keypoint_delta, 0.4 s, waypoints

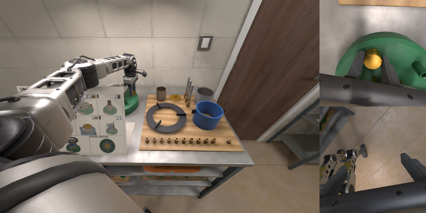R 432 266 -114, 0 100 0, 84 0 -54, 110. L -182 399 604, -6 100 -1, -21 -2 -98, 33. Base. Head 33 41. Camera 479, 0 66 75, 100 0 0

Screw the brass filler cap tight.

R500500500 L501500501491498486508500512 B500500500
